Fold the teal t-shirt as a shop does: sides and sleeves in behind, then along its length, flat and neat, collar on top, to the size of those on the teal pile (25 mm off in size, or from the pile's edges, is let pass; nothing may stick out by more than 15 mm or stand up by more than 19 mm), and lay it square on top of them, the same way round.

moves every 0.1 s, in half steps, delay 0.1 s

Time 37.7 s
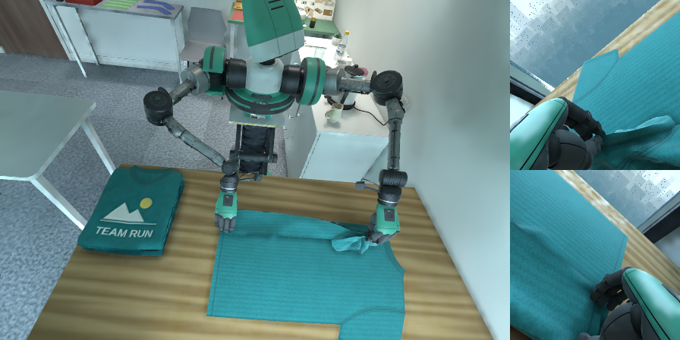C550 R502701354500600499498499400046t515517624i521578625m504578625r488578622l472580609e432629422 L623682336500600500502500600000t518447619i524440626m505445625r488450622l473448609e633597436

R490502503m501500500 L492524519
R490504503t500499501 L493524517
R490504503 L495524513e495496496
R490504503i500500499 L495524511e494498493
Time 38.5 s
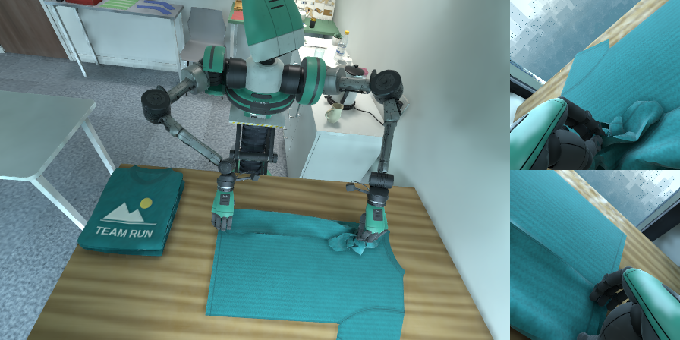C550 R500701355500600499498499400046t515516625i521577625m504578625r488578622l472580609e430629424 L621692341500600500501500600000t518447619i524440626m505445625r488450622l473448609e632597435

R490502503m500500501 L498522504e493504491
L498520504500502500500e493504491
R493504501 L497518503
L497514501
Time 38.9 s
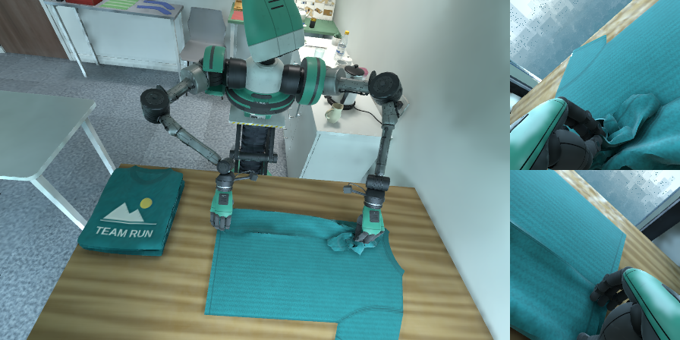C550 R499701355500600499498499400046t516516625i521577625m504577626r488578622l472580609e429629424 L621696342500600500502500600000t518447619i524440626m505445625r488450622l473448609e631597433

R495502502i500501500m499500500
Rt499499499 L500502500
hold
hold
Rt499500500i500500501
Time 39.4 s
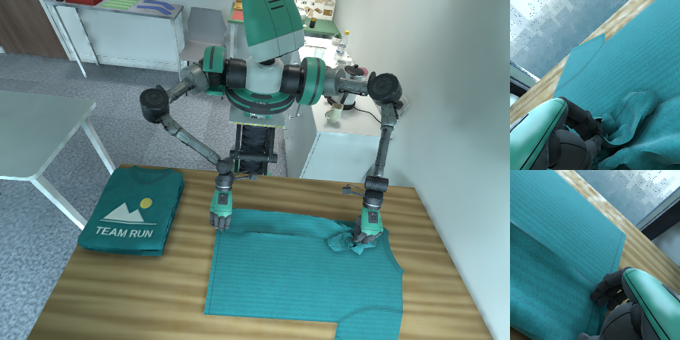C550 R498701355500600499498499400047t515516624i521577626m504577625r488578622l472580609e429629425 L621697342500600500502500600000t518447619i524440626m505445625r488450622l473448609e630598432

hold
Lt504473482i495529487m500512494
Lt501487493i496519492m500507496r500497500l500496500
Lt498508503i497507497m500500499r500493500l500494500
Lt498517505i498502499m500497500r500492500l500493500
Rt499500501m501500500 Lt498520506i498503499m500497500l500494500
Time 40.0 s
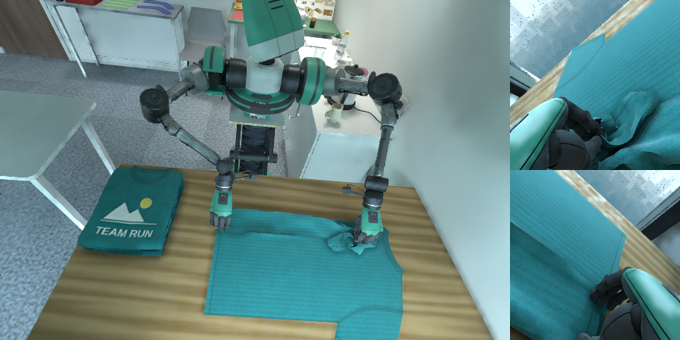C550 R498701355500600499498499400046t515516624i521577626m504577625r488578622l472580609e429629425 L621697342500600500502500600000t516452621i522440626m504443625r488444622l473443609e630598432

Lt499518505i499503499m500497500
Ri500501500 Lt500511502i499497500m500495500r500495500l500494500
Ri500501499 Lt500504500i500496500
Rt499500500
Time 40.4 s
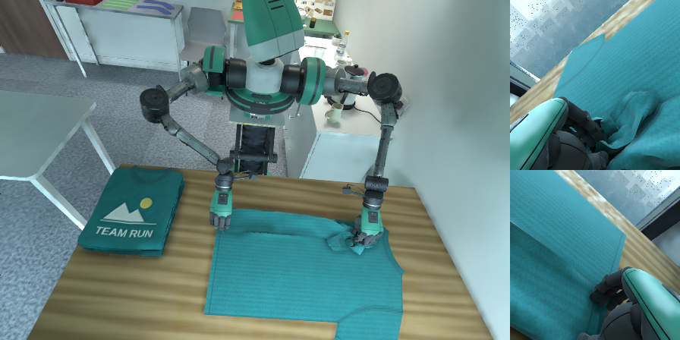C550 R498701355500600499498499400046t515516625i521577626m504577625r488578622l472580609e429629425 L621697342500600500502500600016t515470625i521440625m504439625r488439622l472436609e630598432

Lt500499499
Rm499500500 Lt500502500i500496500m500497500r500496500l500497500
L500498500m500497500
Rt499500499 L500492500t500504500i500495500m500495500r500496500l500496500
L500486500r500497500l500497500
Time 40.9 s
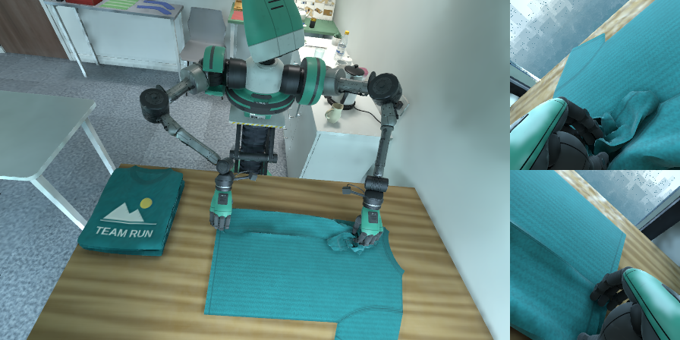C550 R498701355500600500498500400046t515516625i521578625m504577625r488578622l472580609e429629425 L621697342500600500502500600020t515471624i521435625m504436625r488434622l472433609e630598433

L500478500t500503500
L500472500
L504464500t500501500
Ri501500501 L511460500
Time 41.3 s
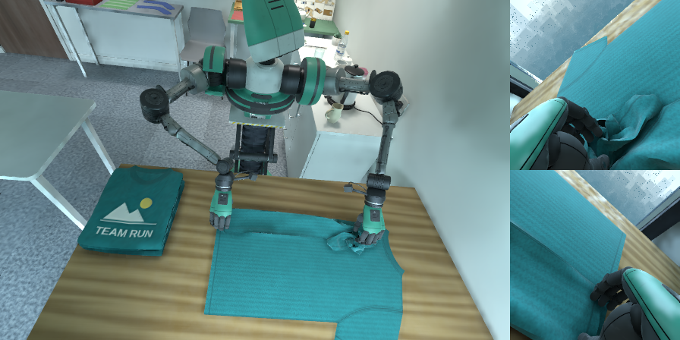C550 R498701355500600500498500400046t515516624i521578625m504577625r488578622l472580609e429629425 L621692342500600500502500600026t515474624i521433625m504433625r488432622l472430609e632596435

L521456502
L533456505
L543458507500498500500
L551462508
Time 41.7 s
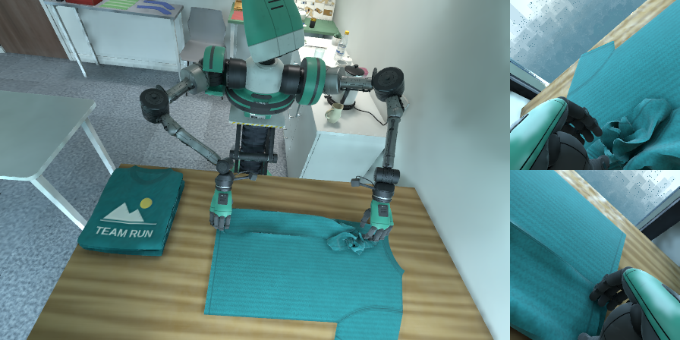C550 R498701355500600499498499400046t515516624i522577626m504577625r488578622l472580609e428629425 L626683342500600500502500600026t515474624i521433625m504433625r488432622l472430609e637596442

Rt500500501 L555470508
Ri499500500m500499500 L553480507
L541488506
Ri499500499 L520494504
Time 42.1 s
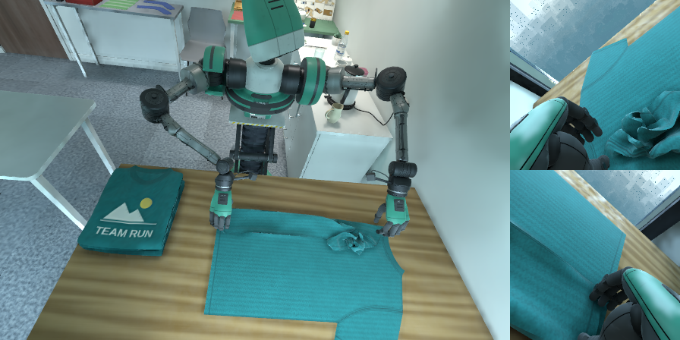C550 R498701355500600499498499400046t515517625i521577626m504577625r488578622l472580609e428629425 L637678344500600500502500600026t515474624i521433625m504433625r488432622l472430609e642600447

hold
L498500499
Rt500500499
Rm501500500 L495502496
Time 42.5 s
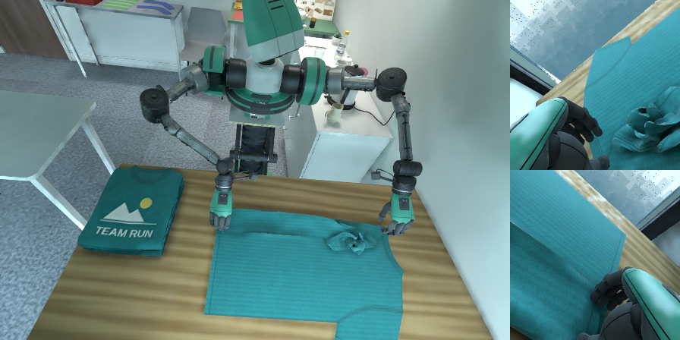C550 R498701355500600500498500400046t515517625i521577625m504577625r488578622l472580609e429629425 L638678344500600500502500600026t515474624i521433625m504433625r488432622l472430609e642600447

R500498500 L487504490
R500492500503500499500i501500501 L476508484t500499500i500501500m500501500r500501500l500501500
R500488500 L472510478
R498484499 L469514476t500498500
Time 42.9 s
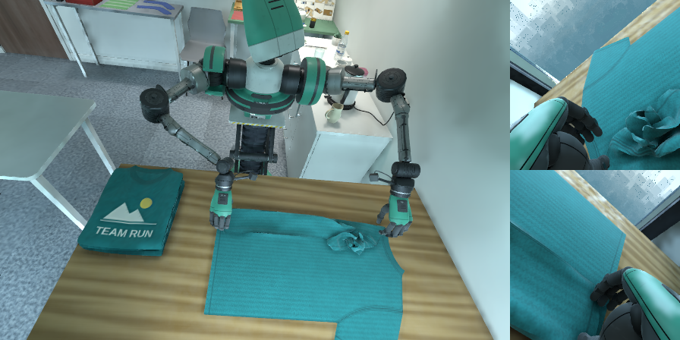C550 R498700355500600501498501400046t515517624i521577625m505577625r488578622l472580609e428628425 L635679342500600500502500600025t515473624i521433625m504433625r488432622l472431609e640599443

R498482499m499500500 L467516476t501493499i500504499m500502500r500501500
R500480500 L465520475t500498500i500501500m500501500r500501500l500501500
R500480500 L466520473t500501500
R500480500 L467524476t499502500i500499500m500501500r500501500
